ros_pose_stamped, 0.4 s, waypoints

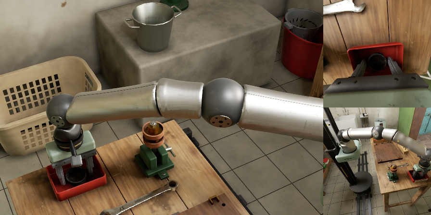R 625 -431 20, 0 0 -100, 100 -5 0, 63. Camera 794 378 973, -34 -66 -67, -89 46 0
pose: {position: {x: 0.6248, y: -0.4310, z: 0.0200}, orientation: {x: -0.723, y: -0.691, z: 0.000, w: 0.000}}
gripper: {position: 0.0629}

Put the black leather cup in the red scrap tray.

pose: {position: {x: 0.6248, y: -0.4310, z: 0.0260}, orientation: {x: -0.723, y: -0.691, z: 0.000, w: 0.000}}
